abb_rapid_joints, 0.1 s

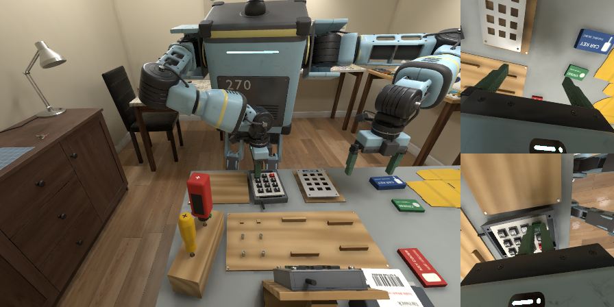R joints 102 1 -115 110 75 -69 10, 284 41 40, 0 1 -100, -97 -23 0, 13. L joints 125 79 -124 128 82 -74 59, 345 370 127, 1 -1 -100, -17 99 -1, 110. Torso joints 475. Base. Camera 901 62 510, -83 -16 -53, -17 98 -3
T_ROB_R: MoveAbsJ [101.9,1.3,-114.9,110.4,75.1,-68.5,10.1], vmax, fine, tool0;
T_ROB_R: g_MoveTo 13.3;
T_ROB_L: MoveAbsJ [124.9,79.1,-124.3,127.8,81.8,-74.0,58.6], vmax, fine, tool0;
T_ROB_L: g_MoveTo 110.0;
Set_torso [474.8];
Set_base [0.0,0.0,0.0];

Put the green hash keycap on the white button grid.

T_ROB_R: MoveAbsJ [101.4,1.2,-115.2,110.0,74.7,-68.3,10.0], vmax, fine, tool0;
T_ROB_R: g_MoveTo 10.1;
